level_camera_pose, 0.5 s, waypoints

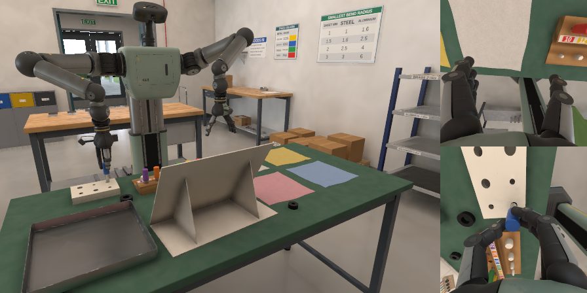R -494 427 1102, 0 100 -1, -51 1 86, 17, tips 0 -19 144, 23 5 146, 0 16 147, -23 78 145. L 0 342 1358, 0 100 0, -86 0 -50, 126, tips 0 76 145, 23 -74 147, 0 -74 147, -23 -74 147. Base. Camera 537, 0 30 95, 100 0 0
R377607525500600499449501586017t500500500i500500500m500500500r500500500 L500586589500600500414500450126t500500500i500500500m500500500r500500500 B500500500

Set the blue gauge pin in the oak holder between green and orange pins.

R378601525500600499449501586003t500509497i500495498m500490497
